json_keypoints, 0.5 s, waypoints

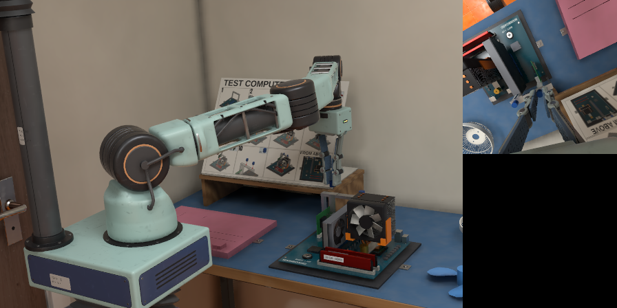R 692 -62 142, 0 0 -100, 18 98 0, 14. Base. Camera -940 -894 726, 79 55 -27, 55 -83 -8
{"arm": {"points": [691.7, -62.9, 261.8, 689.0, -79.4, 141.7, 695.3, -45.6, 141.8]}, "base": [0.0, 0.0, 0.000]}

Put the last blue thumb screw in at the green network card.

{"arm": {"points": [698.1, -78.2, 258.1, 697.2, -92.3, 138.1, 701.1, -63.2, 138.2]}}
